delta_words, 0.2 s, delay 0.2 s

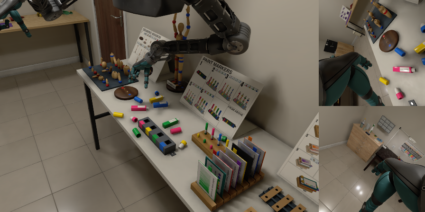R -537 283 889, 0 100 0, -73 0 -68, 96, tips 15 -12 123, 23 106 124, 6 106 125, -10 40 66. L -102 590 1123, -23 90 -38, 70 -11 -70, 96, tips 15 12 123, 23 -106 124, 6 -106 125, -10 -41 66. Base. Camera 1585, 1 54 84, 100 -1 0

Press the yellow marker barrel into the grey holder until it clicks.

R right 0 tipaway 0t500500500i499500500m499500500r500500500 L right 89 up 31 away 121 tipaway 9 cw 9 tipright 3t500500500i499500500m500500500r500500500 B500500500
